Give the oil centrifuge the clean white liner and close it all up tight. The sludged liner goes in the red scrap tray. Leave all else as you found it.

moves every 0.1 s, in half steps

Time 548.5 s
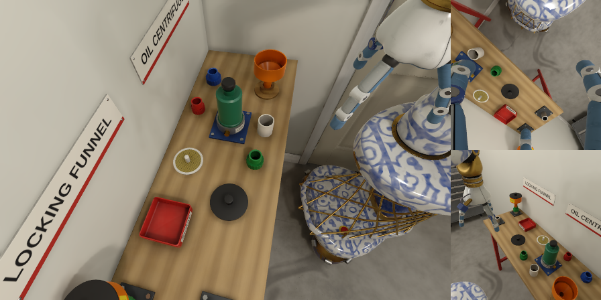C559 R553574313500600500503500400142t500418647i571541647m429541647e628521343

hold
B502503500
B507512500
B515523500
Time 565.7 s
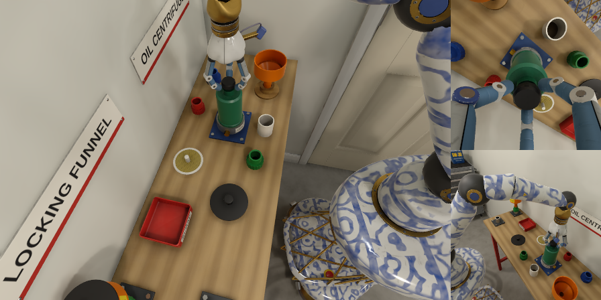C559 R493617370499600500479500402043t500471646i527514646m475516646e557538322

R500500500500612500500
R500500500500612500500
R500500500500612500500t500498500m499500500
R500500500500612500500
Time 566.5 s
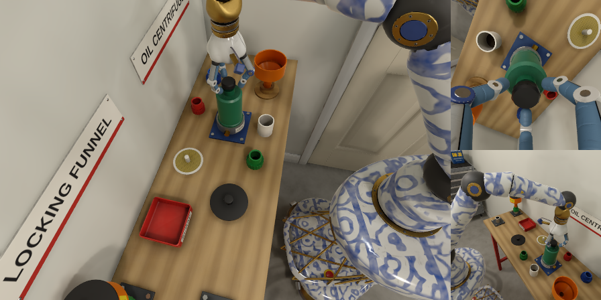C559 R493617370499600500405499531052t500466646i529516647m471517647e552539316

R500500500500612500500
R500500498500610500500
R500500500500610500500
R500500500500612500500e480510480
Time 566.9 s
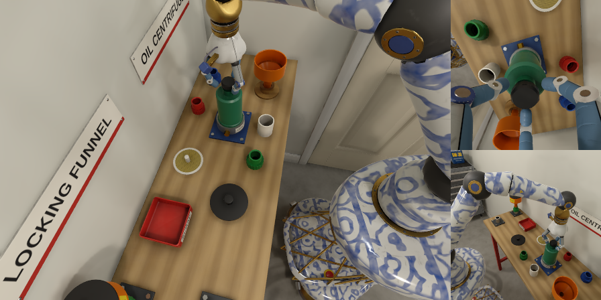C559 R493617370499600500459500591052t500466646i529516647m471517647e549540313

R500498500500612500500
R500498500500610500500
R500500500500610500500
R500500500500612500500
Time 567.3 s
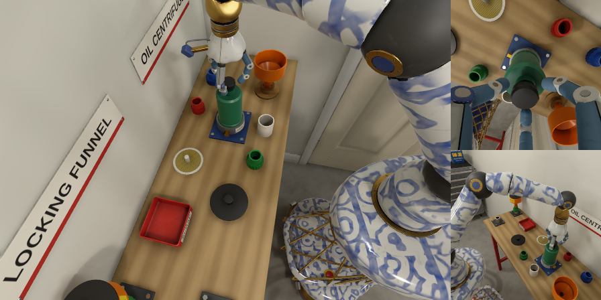C559 R493617370499600500540500591052t500466646i529516647m471517647e545542309

R500500500500612500500
R500500500500612500500
R500500500498610500500
R500500498498610500500e476518482
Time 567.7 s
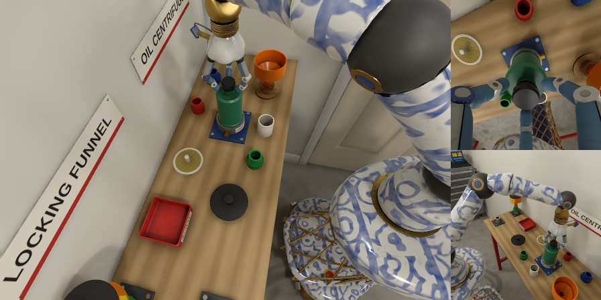C559 R493617370499600499595501531052t500466646i529516647m471517647e541545306

R500500500500612500500t500502500i497499500m502498500
R498498498500612500500t500508500i492496500m507496500
R500498500500604500500t500512500i490495500m510494500
R502500502500564498500t500505499i493496498m506496498
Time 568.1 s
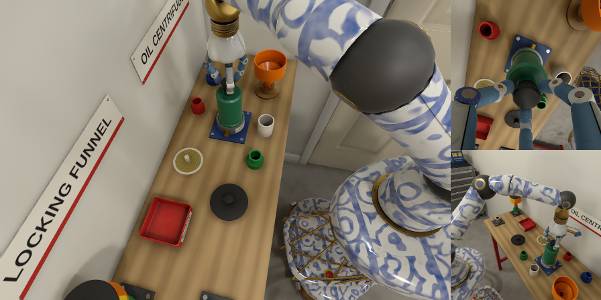C559 R493617370499600500590501456037t500474647i523513647m476514647e537548302

R500500500500522498500t500501500i499500500m501500500
R500500500500504500500t500505498i491496497m507495497
Rt500514495i482491492m517490492
R500500500500492500500
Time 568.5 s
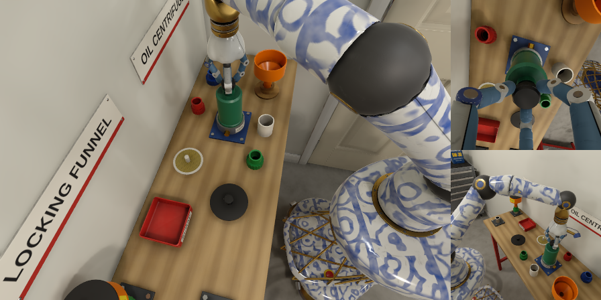C559 R493617370499600500588500452034t500476646i522512646m478513646e536549302

R500500500500454500500t500513495i482491491m517490492
R500500500500414500500t500514494i480490490m519489491
R500498500500396500500t500515494i480488490m521489490
R500498500500392500500t500517493i479486489m524488489
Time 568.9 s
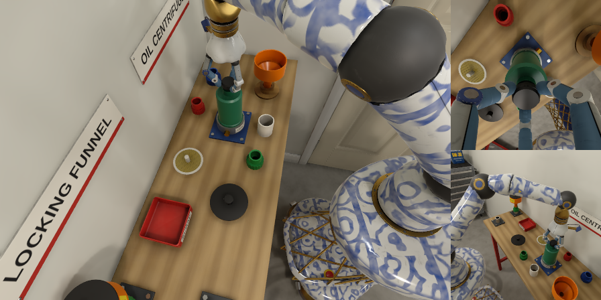C559 R493617370500600500600500503034t500476646i521513646m477512646e539546304

R500500500500392500500t500519492i477485487m526487487
R502498500500392500500t500519491i476484486m527487486e516488512
R500500500500392502500
R500500502500392502500m527488486
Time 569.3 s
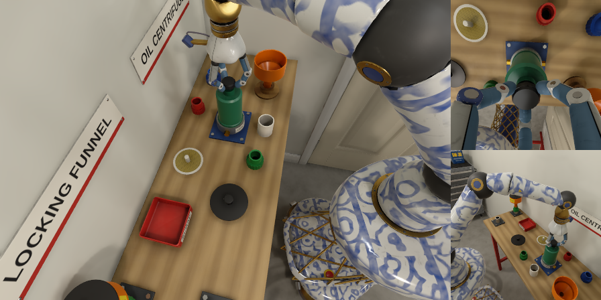C559 R493617370499600500559501581033t500476646i521512646m477512646e543543307

R502500502500392500500
R500500502502390500500
R500500502500392500500
R502500502500392500500
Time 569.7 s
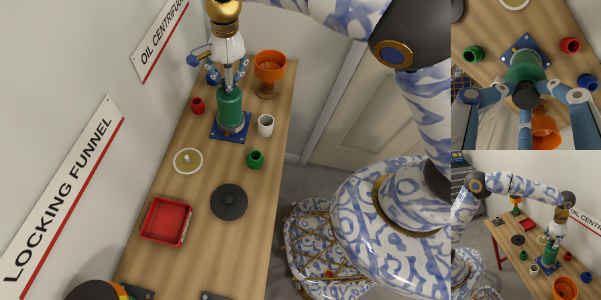C559 R493617370500600500482500598033t500476646i521512646m478512646e547541310

R500500504500392500500
R500500504500392500500
R500500504500392500500
R500500504500392502500e510496510
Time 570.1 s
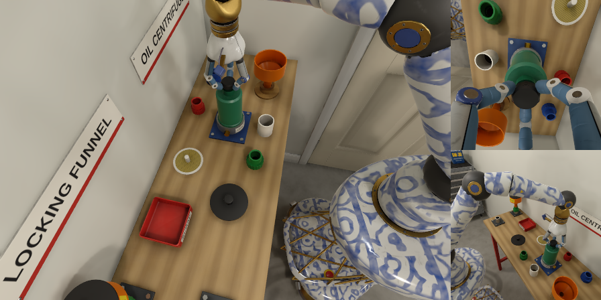C559 R493617370500600500416500554033t500476646i522511646m479512646e550539314

R500500504500392502500
R500500502500392500500
R500500502500392500500
R500500502500392500500
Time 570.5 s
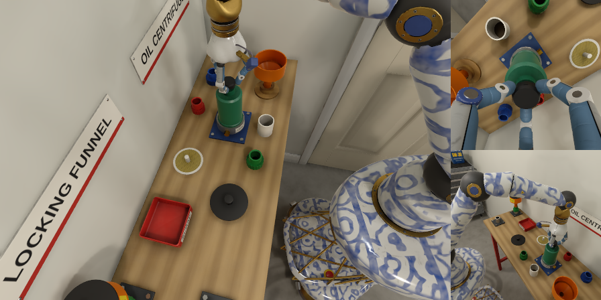C559 R493617370499600500403499476033t500476646i522511646m479513646e553538317

R500500502500392500500
R500500502500392500500
R500500502500392500500
R500500502500392500500
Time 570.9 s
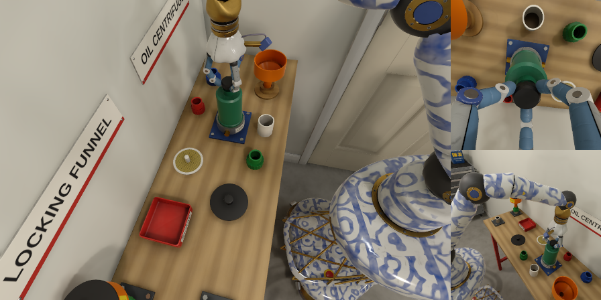C559 R493617370500600500450500413033t500476646i522511646m479513646e555538320

R500500502500392502500
R500500502500396502500t500515494i480489490m519490491
R500500502500420500500t500505498i493496497m507496497
R500500502500450500500t500499500i501500500m500501500
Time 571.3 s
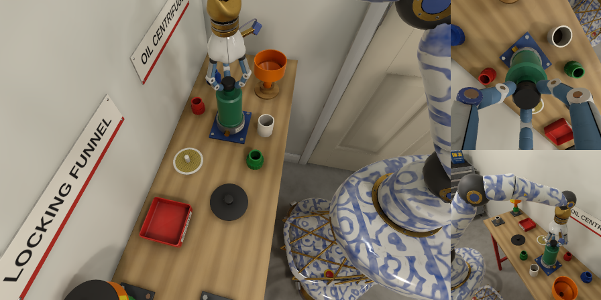C559 R493617370499600500515500401035t500476646i522512647m477513646e558538323

R500502500500474500500t500498500m500501500
R500502500500496500500t500498500i502500500m500501500
R500500500500544500500t500498500i502500500m499501500
R500500500500588500500t500494500i506503500m496502500
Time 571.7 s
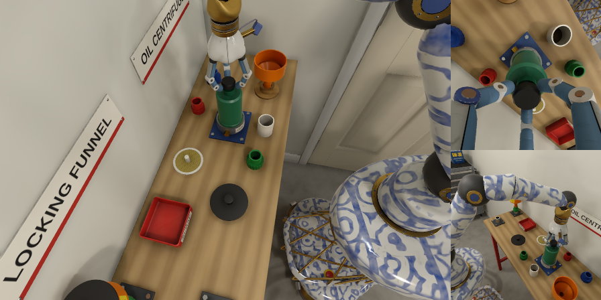C559 R493617370499600499508500400039t500474646i525513647m476515647e558538323

R500500500500608500500t500493501i507505500m493502500
R500500500500612500500i505504500m495502500
R500500500500612500500i502502500
R500500500500612500500i499501500
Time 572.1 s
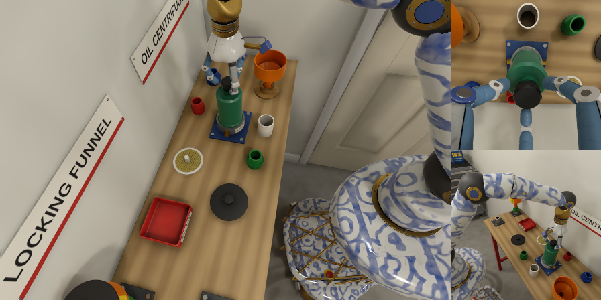C559 R493617370499600500425499434052t500467647i530517647m471517647e556538320

R500500500500610500500t500499500
R500498500500610500500e482506480
R500498500498612498500
R498500498498612500500
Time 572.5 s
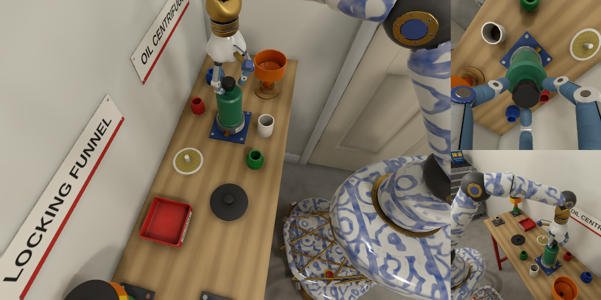C559 R493617370500600500401500511052t500466647i529517647m470517647e552539316

R500500500500612500500
R502500500500610500500
R500500500500610500500
R500500500500612500500
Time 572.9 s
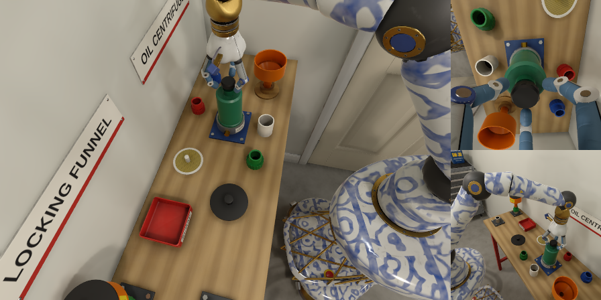C559 R493617370499600500441500581052t500466647i529517647m470517647e550540313

R500498500500612500500
R500498500500610500500
R500500500500610500500
R500500498500612500500
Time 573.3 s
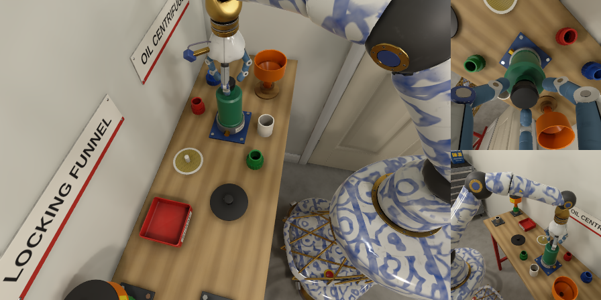C559 R493617370499600500521500598052t500466647i529517647m470517647e546541310

R500500498500612500500e478512480
R500500500500612500500
R498500500500610500500
R500500500500610500500
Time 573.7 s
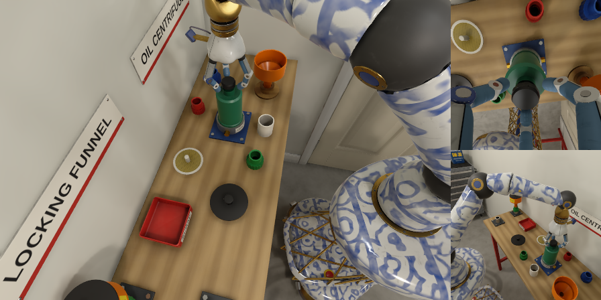C559 R493617370499600500586501550052t500466647i529517647m470517647e542544306

R500498500500612500500
R500500500500612500500t500503500i497498500m503498500
R500500500498612500500t500509500i492495500m507495500
R500500500500604500500t500504500i497498500m503498500e478522484
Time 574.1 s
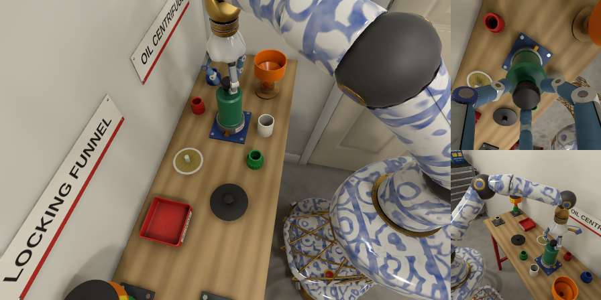C559 R493617370499600500595501469043t500471647i525515647m474515647e538547303

R500500500500564500500t500507498i492495497m509495497
R500500498500522500500t500502500i498498500m502499500
Rt500505500i499500500m504498500
Rt500501500i498499500m502499500
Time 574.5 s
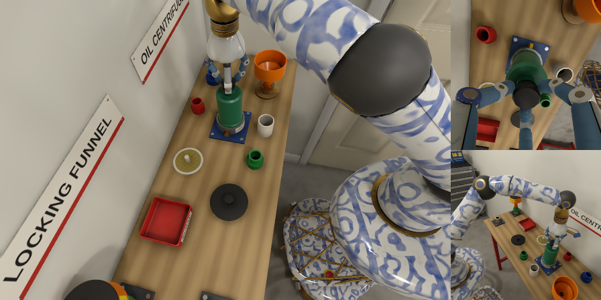C559 R493617370499600500588501452037t500475647i524514647m477513647e537549301

R500500500500492500500t500508497i487493495m512493495
R500500500500454500500t500515493i478488489m521488489
R500500500500414500500t500519491i474486485m525487486
R500498500500396500500i476486486
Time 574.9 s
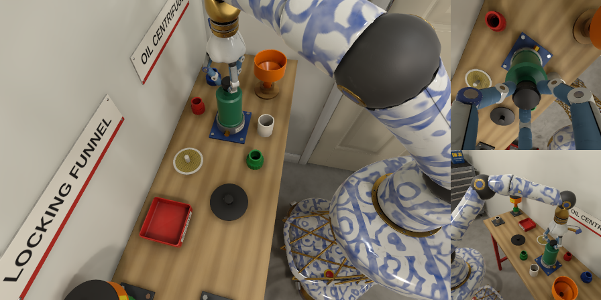C559 R493617370499600500600501493033t500476646i522512646m478512646e538548303

R500498500500392500500t500517492
R500498502500392500500
R502498502500392502500
R500498502500392502500
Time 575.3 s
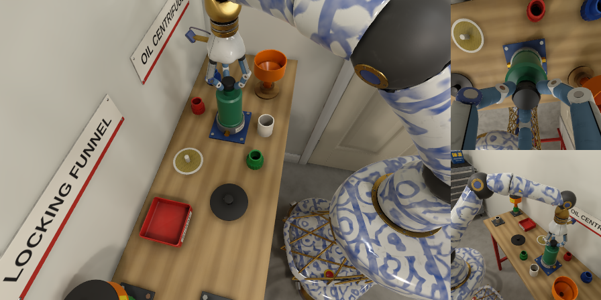C559 R493617370499600499574501568033t500476645i522512646m477511646e543544307

R500498502502392500500e514488510
R500498502502392500500
R500498502500392500500
R500498504500392500500i477488487m526489486
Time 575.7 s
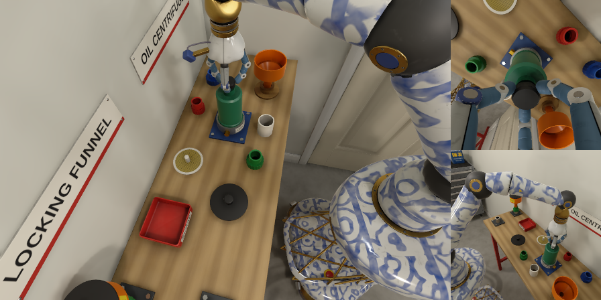C559 R493617370500600500502500600033t500476646i522512646m477511646e546542309

R500498504500392500500
R500498502500392502500
R500498504500392502500
R500498504500392500500
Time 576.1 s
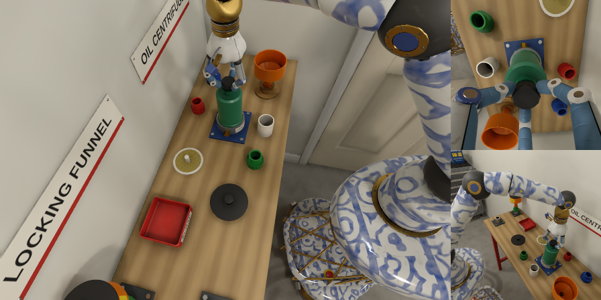C559 R493617370499600500429500570033t500475646i522512646m478511645e550540313

R500498502500392500500m524490487
R500498502500392500500
R500498502500392500500
R498498502500392500500
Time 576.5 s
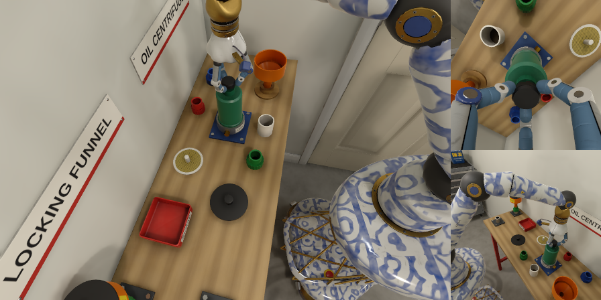C559 R493617370500600500400500497033t500476646i522512646m479512645e553539317

R500498502500392500500e508498510
R500498502500392502500
R500498502500392500500
R500498502500392500500
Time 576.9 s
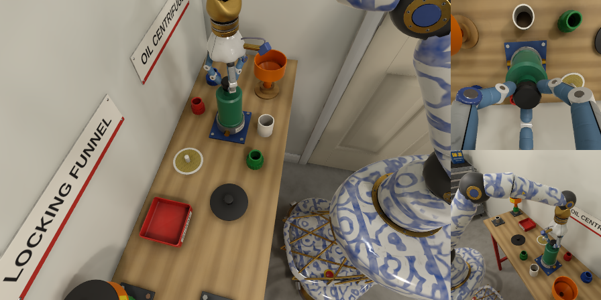C559 R493617370500600500434500425033t500476645i523512646m479513645e555538319

R500500500500392500500
R500498500500392500500
R500498500500396500500t500513495i481490491m517490492
R500498500500420500500t500504499i493496498m506497498
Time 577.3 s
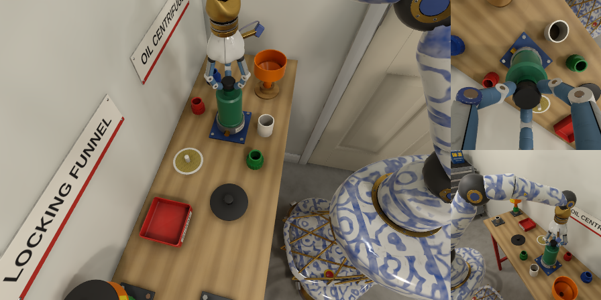C559 R493616370500600500505500400034t500476645i523512646m479513646e557538323

R502498502500450500500t500499500i501500500m500501500
R500500502500474500500t500499500i501500500m500501500
R500500500500496500500t500498500i502500500m500501500
R502500500500540500500t500498500i502500500m500501500
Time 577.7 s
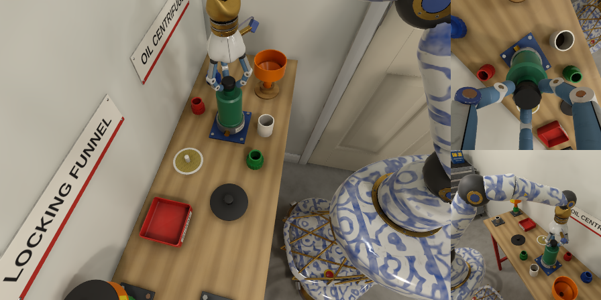C559 R493616370500600500517500401039t500474646i525513646m477514646e558538324

R502500500500584500500t500494500i504502500m496503500
R500500500500604500500t500494500i504503500m494503500
R498500500500606500500t500494501m494502500
R500498500500606500500m497501500
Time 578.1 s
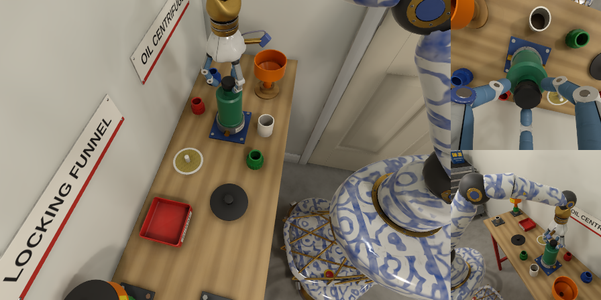C559 R493616370500600500444500417050t500467646i529516647m471517646e556538321

R500498500500606500500i501501500
R500500498500606500500
R500500500500606500500e484504480
R500500500500604500500
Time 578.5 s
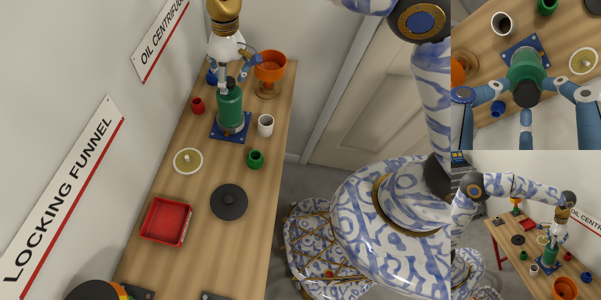C559 R493616370499600500402499482051t500467647i530517647m471517646e553538318

R500500500500604500500
R500498500500606500500
R500498500500606500500
R500500498500606500500
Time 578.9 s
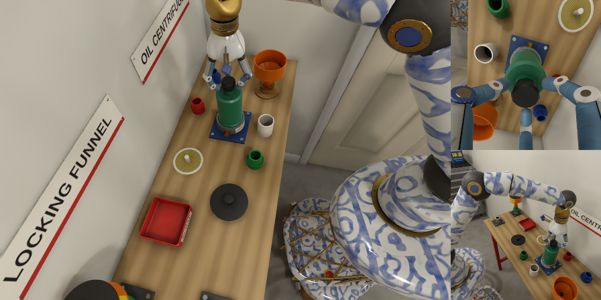C559 R493616370499600500418500557051t500467647i530517647m471517646e551539314

R500500500500606500500
R500500500500606500500
R500498500500606500500
R500498500500606500500
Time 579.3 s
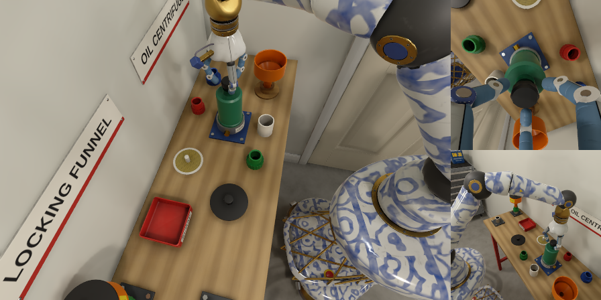C559 R493616370500600500484500599051t500467647i530517647m471517646e548541311

R500500500500606500500
R500500500500606500500
R500498500500606500500e480512480
R500500500500606500500
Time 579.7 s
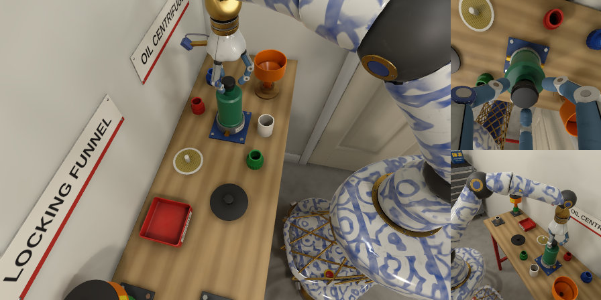C559 R493616370500600500551500586051t500467647i530517647m471517646e544543308

R500500498500606500500t500503500i497499500m502499500
R500500500500606500500t500509500i493496500m507496500
R500498500500598500500t500511500i490494500m510494500
R500500500500560500500t500503499i496498499m503498499
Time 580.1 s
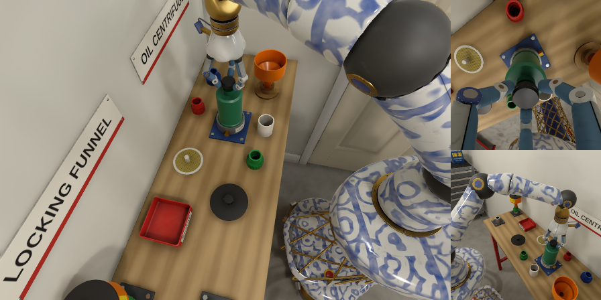C559 R493616370500600500598500520037t500474647i523513647m477514647e541545305

R500500500500522500500t500509496i489494495m511493495
Rt500515493i481490490m519488490
Rt500514494i484491492m516489492
Rt500512495i485492493
hold
R500496500
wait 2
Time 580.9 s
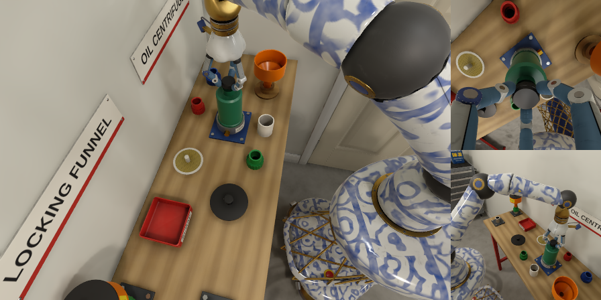C559 R493616370500600500599500516034t500476646i521512645m478514646e540546304

R500496500500456500500
R500496500500412500500
R500496500500394500500t500513495i484491493m517489492
R502496500500394500500t500515494i482489491m520488490
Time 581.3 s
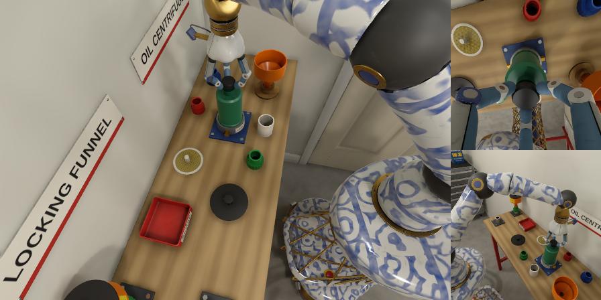C559 R493616370500600500578500563034t500476646i521512645m477513646e543544307

R502496502500394502500t500517492i480488489m522486488e516490512
R502496502500394502500t500518491i479487488m523486487
R502496500500394500500
R502496502500394500500i479488489
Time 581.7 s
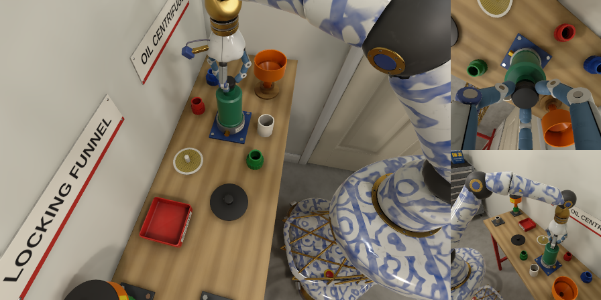C559 R493616370499600500510500600033t500475646i521511645m478512645e546542310

R502496502500394500500
R502496502500394500500
R502496502500394500500
R502496502500394500500
